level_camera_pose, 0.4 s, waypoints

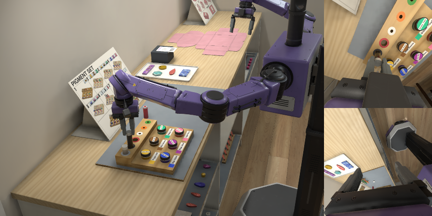R 389 649 1948, -21 92 -33, 84 0 -54, 94. L -175 761 1181, 1 100 2, 100 -1 0, 22. Base. Camera 885, -3 49 87, 100 6 0
R597662737479592467584500446094 L456690545501600502600499500022 B500500500

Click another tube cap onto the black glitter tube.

L456693545501600503600499500012 B500500499
